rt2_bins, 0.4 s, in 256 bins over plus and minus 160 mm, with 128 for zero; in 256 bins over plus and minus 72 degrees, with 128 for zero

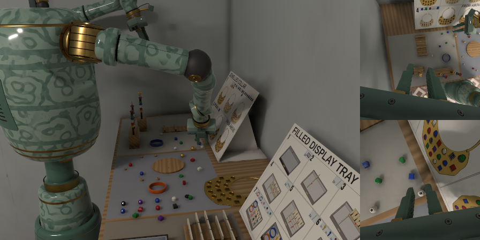R 512 -242 31, 38 32 -87, 63 -77 -1, 22. L 557 124 408, 19 -34 -92, -86 -50 0, 26. Base. Camera -505 -1140 591, 67 67 -32, 70 -71 -4

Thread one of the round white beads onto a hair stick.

0 128 129 116 128 128 128 203 128 128 128 128 128 128 194 128 128 128
